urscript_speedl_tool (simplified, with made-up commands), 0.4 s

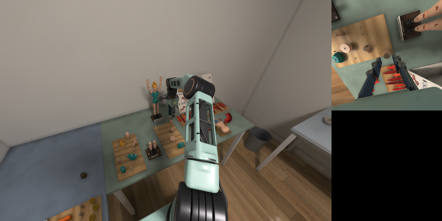R 45 654 725, 1 100 1, -42 0 91, 39. Base. Camera 767, 0 64 77, 100 0 0

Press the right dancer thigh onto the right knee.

speedl(in_tool([0.000, 0.002, 0.046, 0.00, 0.00, 0.00]), a=5)
rq_move(183)
set_base([0.000, 0.000, 0.000])
